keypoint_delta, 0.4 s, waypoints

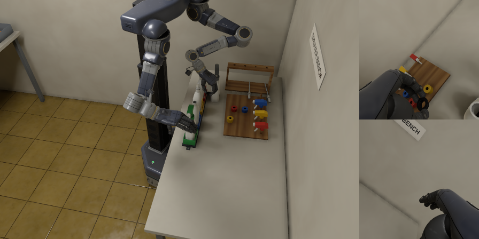R -12 920 860, 41 91 -7, 89 -42 -16, 96, tips 15 -12 123, 21 106 124, 4 106 125, -13 107 122, -28 104 102. L 139 1110 1330, 1 100 1, -88 0 47, 19, tips 15 -30 124, 24 -64 125, 6 -63 125, -10 -42 56, -22 -41 51. Base. Camera 1331, -2 71 71, 100 3 0

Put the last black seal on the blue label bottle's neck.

R500500500r500500500 L434491461514500496482500501t501487496i499508498m500505498r500500500l501500500 B500500500
